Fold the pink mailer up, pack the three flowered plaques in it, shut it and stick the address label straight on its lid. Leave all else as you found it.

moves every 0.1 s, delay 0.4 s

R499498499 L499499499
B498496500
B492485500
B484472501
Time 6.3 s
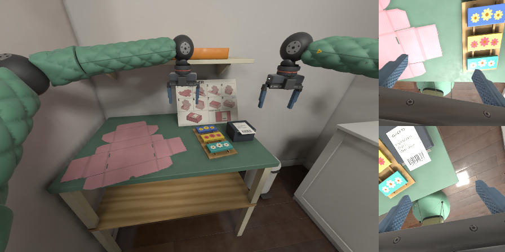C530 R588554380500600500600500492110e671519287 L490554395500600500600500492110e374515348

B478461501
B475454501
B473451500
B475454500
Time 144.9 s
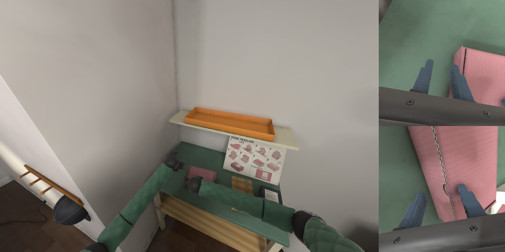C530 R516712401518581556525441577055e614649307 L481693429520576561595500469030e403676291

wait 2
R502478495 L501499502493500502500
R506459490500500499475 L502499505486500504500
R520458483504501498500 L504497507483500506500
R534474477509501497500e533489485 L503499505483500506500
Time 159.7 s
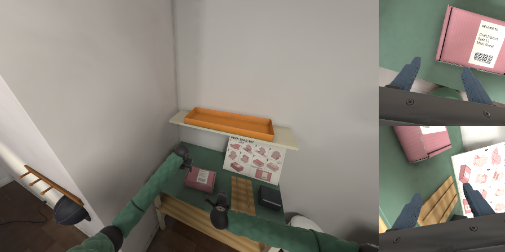C530 R545692372526550583523414545070e646645279 L490684412507597524595500470070e412671304

hold
hold
hold
hold
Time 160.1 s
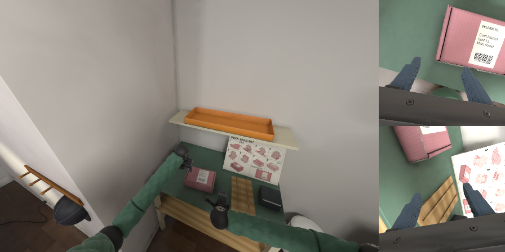C530 R545692372526550583523414545070e646645279 L490684412507597524595500470070e412671304

hold
hold
hold
hold
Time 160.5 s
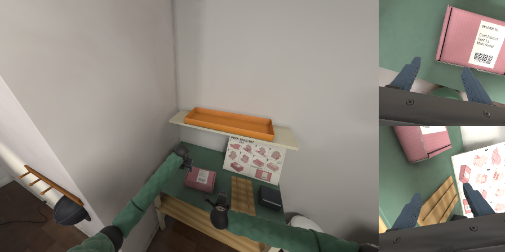C530 R545692372526550583523414545070e646645279 L490684412507597524595500470070e412671304

done
